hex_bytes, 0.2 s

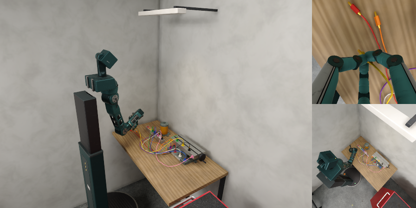R -219 996 1795, -5 97 24, 92 14 -38, 0, tips 0 -1 147, 9 5 150, -11 6 150. Base. Camera 1940, 1 37 93, 100 -2 0

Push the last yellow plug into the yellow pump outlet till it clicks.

9429167EA60F7DB6D7D0280081A7E67E67E67CD81A7F37CD800800800
